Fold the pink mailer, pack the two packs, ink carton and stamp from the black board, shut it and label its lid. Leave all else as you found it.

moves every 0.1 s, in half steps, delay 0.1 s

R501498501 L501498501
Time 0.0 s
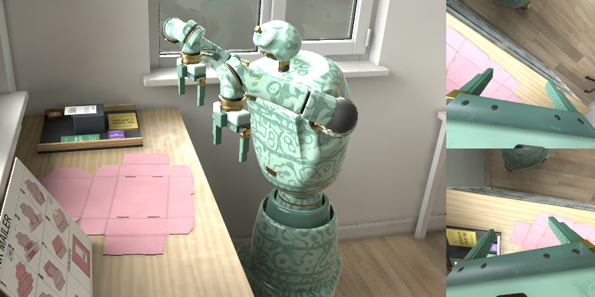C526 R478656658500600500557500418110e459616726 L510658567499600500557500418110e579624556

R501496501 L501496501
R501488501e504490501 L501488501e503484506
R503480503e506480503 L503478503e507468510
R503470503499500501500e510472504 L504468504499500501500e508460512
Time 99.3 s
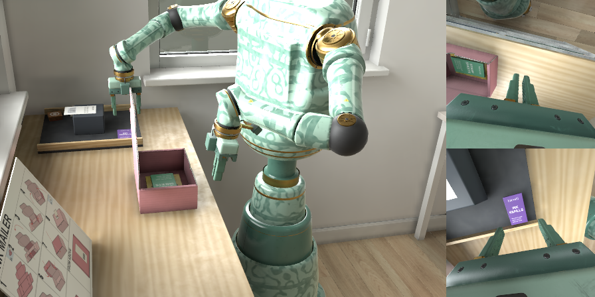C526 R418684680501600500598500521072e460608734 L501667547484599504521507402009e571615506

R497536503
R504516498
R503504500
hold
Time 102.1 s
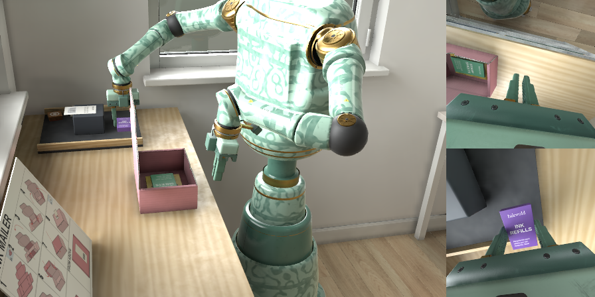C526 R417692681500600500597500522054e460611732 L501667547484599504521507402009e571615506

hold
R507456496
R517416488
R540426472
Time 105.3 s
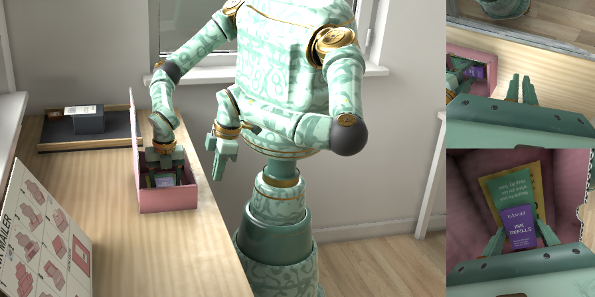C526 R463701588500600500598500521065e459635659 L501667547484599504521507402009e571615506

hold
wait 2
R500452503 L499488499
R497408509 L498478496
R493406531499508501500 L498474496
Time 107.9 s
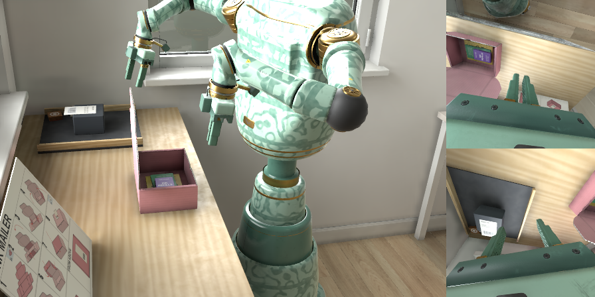C526 R423648684472595490556508418065e478586751 L497637540484599504521507402009e568598503

R443448581493532507500 L497474494
R443450581493532507500 L497474494
R442450580493532504500 L498474496
R443450578493532504500 L497474494
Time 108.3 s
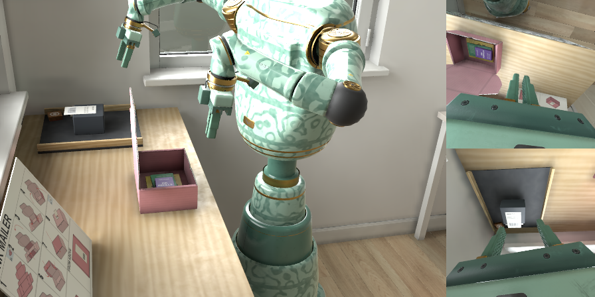C526 R410637703465594493534505406065e484582754 L497631539484599504521507402009e567594503

R443450578495532506500 L497476494
R443448581496532507500e496506499 L497476494
R448452577495530506500e490510496 L497476494
R468472546496520504500 L499484499
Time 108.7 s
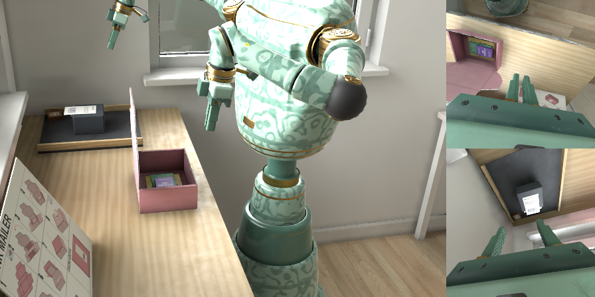C526 R398626721461592497510501400065e483582754 L496626538484599504521507402009e566591503

R491492513 L500496500
L501500499
hold
hold
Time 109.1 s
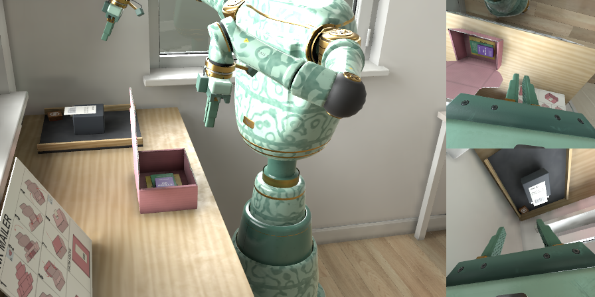C526 R395623725459591498504500400065e483582754 L496625538484599504521507402009e566591503

R500500500
B499498504
B495494516
B490488531
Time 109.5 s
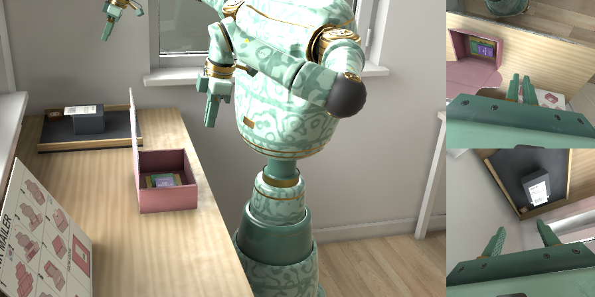C526 R394623723459591498505500400065e481582754 L497625537484599504522507403009e569591504

B485482546
B482477557
B480474564
B480474566
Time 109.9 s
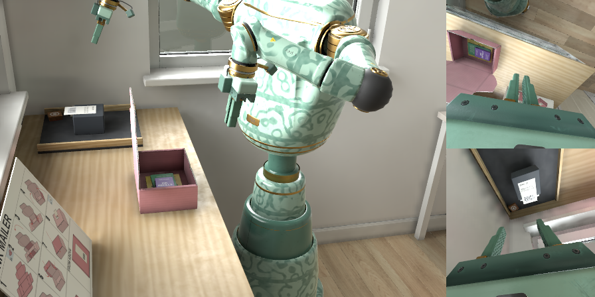C526 R385623709460591492520500402065e464582752 L514625541484599501536507407009e592591520

B481475564
B482477558
B485482546
B490488531
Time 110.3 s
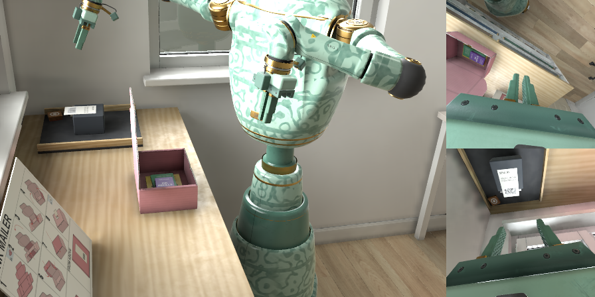C526 R375624689462591484538500407065e447582746 L534625548484599498553507415009e613591541

B495494515
hold
hold
hold
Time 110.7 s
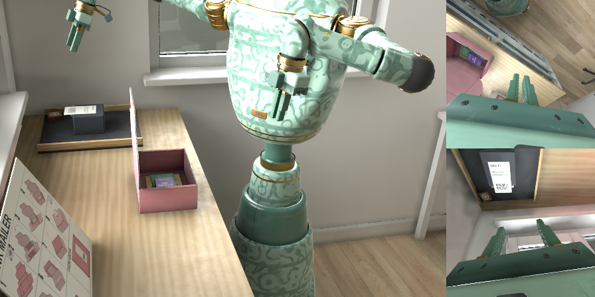C526 R374624684463591483542500409065e444582745 L538625550484599497556507418009e616591544

hold
R501502501 L501500501
R500508500e500502500 L500510500e501500499
R500520500e501506499 L500520500e503506497
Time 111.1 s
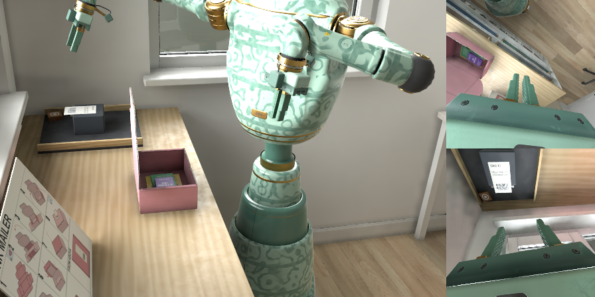C526 R374624685463591483542500409065e444582745 L538625550484599497556507418009e616591544

R500532500e501514499 L500530500e503518497
R500540500e501516499 L499540499e503526497
R500542500500500500500e503514497 L501544499e503528497
R501544499e501518496 L500544500e503534494
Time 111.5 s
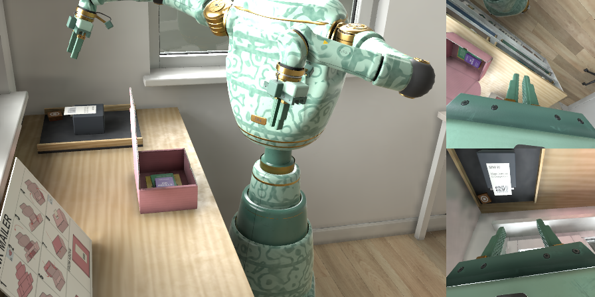C526 R374632684463591483542500409065e445586745 L538633550484599497556507417009e617596543

R501542499e503520497 L500542500e500534494
R500536500e503520497 L500536500e500532494
R500536503e501520496 L500536500e500532494
R501532501e501520496 L501532501501500499500e500530494
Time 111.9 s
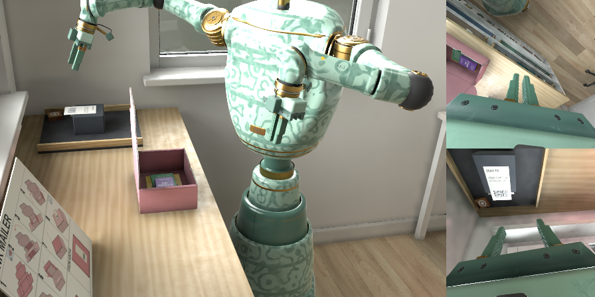C526 R374640684463591483542500409065e445589744 L538641549484599497556507418009e617602542

R501532501e503518494 L500530500e500530494
R500536500e503520494 L500536500e500534494
R500538500e501520493 L500538500e501536493
R500536500e501518493 L500536500e501534493
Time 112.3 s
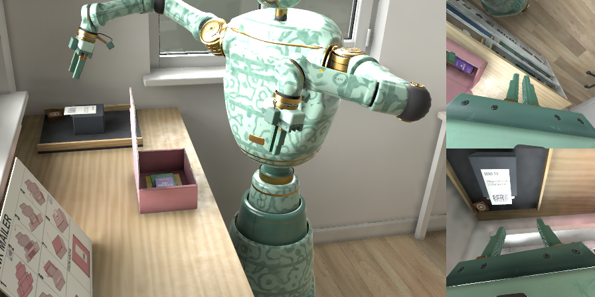C526 R374649684463591483542500409065e446594743 L538651549485599498556507418009e617611541

R501534501501500499500e503518491 L501534501e501532493
R501538501e503520491 L501538501e501536493
R501538499e504520493 L500538500e500538492
R500536500e505518491 L500538500e500536492
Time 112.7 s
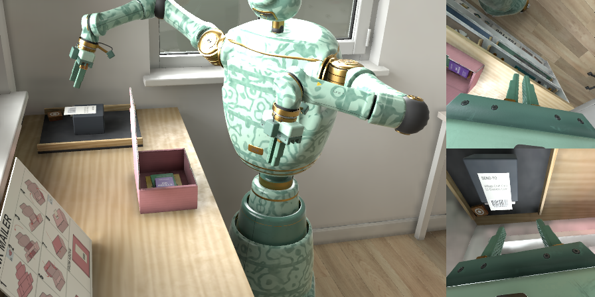C526 R374657684464592484542501409065e446598742 L538658549485599498556507418009e617617539

R501536501e505520491 L501538501e500538492
R501538501e507520493 L501538501e500538492
R501536501e507516490 L500536500e500536492
R501534501497500500500e508514488 L501532501e500534492
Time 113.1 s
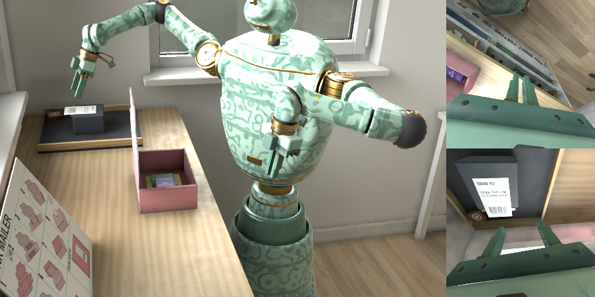C526 R374666684463592484542501409065e448603739 L538668549484599498556507418009e616627537

R501526501e510514490 L501526501e500530492
R501514501e508506491 L501516501499500501500e501520496
R500504503e504496493 L501504501
Re501496499
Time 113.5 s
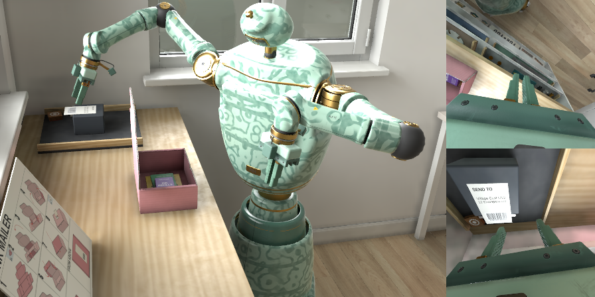C526 R374671684463591483542500409065e449604737 L538672550484599497556507418009e616632536

hold
hold
hold
R471506528500500500497
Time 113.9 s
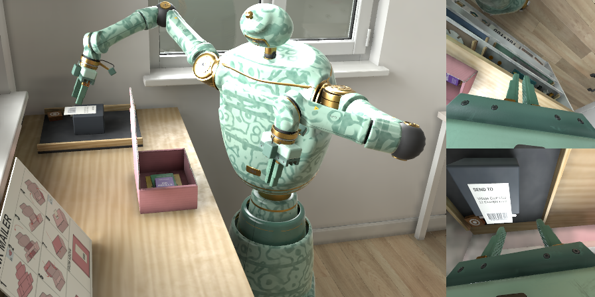C526 R374671684463591483542500409065e449604737 L538672550484599497556507418009e616631536

R443510556
R430512566500502500500
R430512566
R433512566
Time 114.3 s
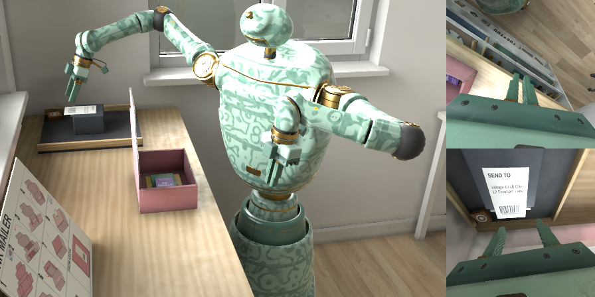C526 R361673696464592483541499409062e444612737 L538672550484599497556507417009e616632536

R433514566
R437524567
R446536564500502503497
R461548557500502503497
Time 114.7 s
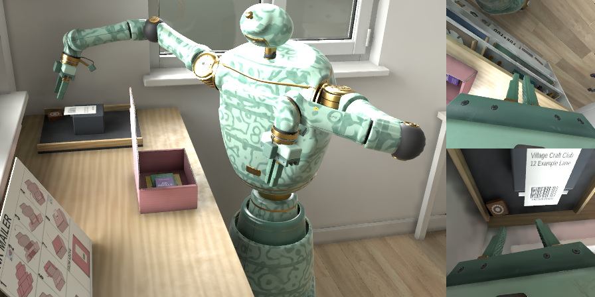C526 R348678711464592483541499409062e437622734 L538672550484599497556507417009e616632536

R475554548
R487542529
R496524510
R500510503
